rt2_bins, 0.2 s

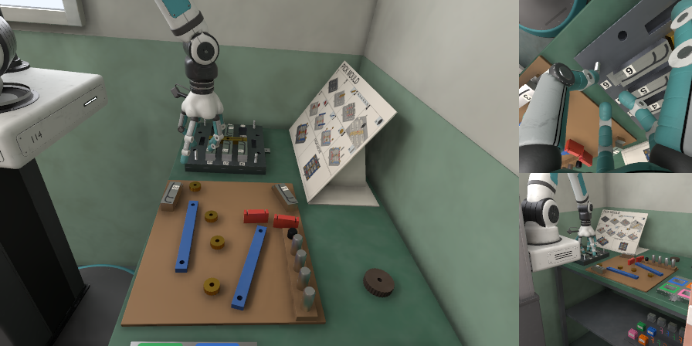R 412 215 84, 0 1 -100, 99 10 0, 37, tips 0 -26 147, 100 -33 139, 16 21 147, -15 21 147, -102 -34 138. Base. Camera 601 -517 502, -3 83 -56, 99 9 8

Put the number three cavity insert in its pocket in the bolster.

0 119 90 131 128 128 125 197 128 128 128 132 127 125 128 128 128 128 128 128 124 127 124 128 128 128
